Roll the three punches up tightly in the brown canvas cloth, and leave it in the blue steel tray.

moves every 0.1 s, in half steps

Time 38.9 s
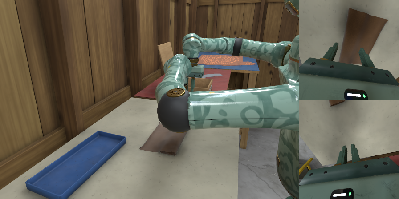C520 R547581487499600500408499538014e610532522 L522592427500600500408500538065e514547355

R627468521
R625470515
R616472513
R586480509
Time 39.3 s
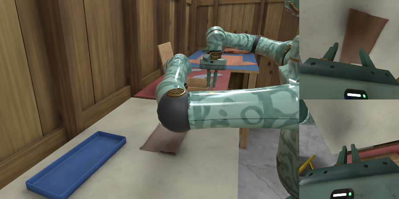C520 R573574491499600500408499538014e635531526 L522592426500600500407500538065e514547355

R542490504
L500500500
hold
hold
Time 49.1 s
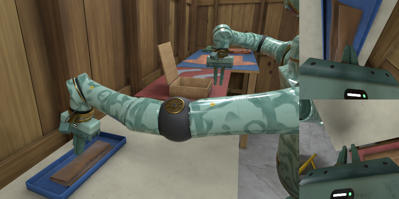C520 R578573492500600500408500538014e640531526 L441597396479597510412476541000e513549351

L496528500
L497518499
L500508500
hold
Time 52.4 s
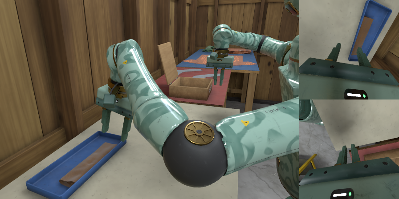C520 R578573492500600500408500538014e640531526 L474574381478597510412476541051e515546314

hold
hold
hold
hold
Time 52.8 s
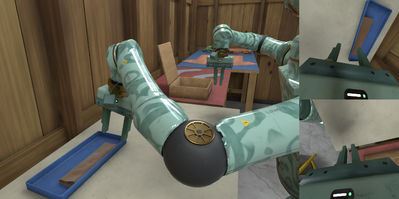C520 R578573492500600500408500538014e640531526 L474574381478597510412476541051e515546314

done
